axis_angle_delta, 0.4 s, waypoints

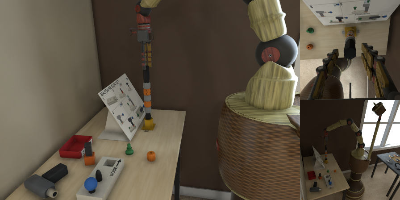R 551 -330 1135, -1 1 -100, -10 -100 -1, 58. Base. Camera 340 821 1370, 16 -92 -35, -99 -15 -4

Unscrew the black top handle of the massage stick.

position: 0.0 0.0 -4.1; rotation: -0.13 0.03 0.99 0.8; gripper: 1.8
base: 0.0 0.0 0.0
